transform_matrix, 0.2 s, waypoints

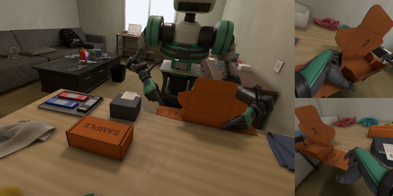R 387 -59 38, -6 67 -74, 99 14 5, 42, tips 15 7 124, 15 86 126, 6 43 74, -10 40 66, -21 39 60. L 435 248 23, -6 -86 -50, -99 10 -4, 77, tips 18 15 122, 15 -111 121, 6 -44 74, -10 -40 66, -20 -38 58. Base. Camera 1093 17 412, -86 -19 -46, -26 96 8
right matrix: -0.132 0.989 -0.058 0.387 0.730 0.137 0.669 -0.059 0.670 0.046 -0.741 0.038; gripper: 0.042; thumb: 0.015 0.007 0.124; index: 0.015 0.086 0.126; middle: 0.006 0.043 0.074; ring: -0.010 0.040 0.066; little: -0.021 0.039 0.060
left matrix: -0.081 -0.995 -0.065 0.435 -0.495 0.096 -0.864 0.248 0.865 -0.038 -0.500 0.023; gripper: 0.077; thumb: 0.018 0.015 0.122; index: 0.015 -0.111 0.121; middle: 0.006 -0.044 0.074; ring: -0.010 -0.040 0.066; little: -0.020 -0.038 0.058
base: 0.000 0.000 0.000

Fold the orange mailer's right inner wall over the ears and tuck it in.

right matrix: -0.131 0.990 -0.059 0.389 0.731 0.137 0.669 -0.058 0.670 0.044 -0.741 0.037; thumb: 0.015 0.008 0.124; ring: -0.010 0.040 0.065; little: -0.021 0.039 0.059
left matrix: -0.056 -0.996 -0.076 0.434 -0.468 0.094 -0.879 0.245 0.882 -0.014 -0.471 0.014; gripper: 0.066; thumb: 0.019 0.009 0.125; index: 0.016 -0.120 0.117; middle: 0.006 -0.043 0.075; little: -0.022 -0.038 0.059
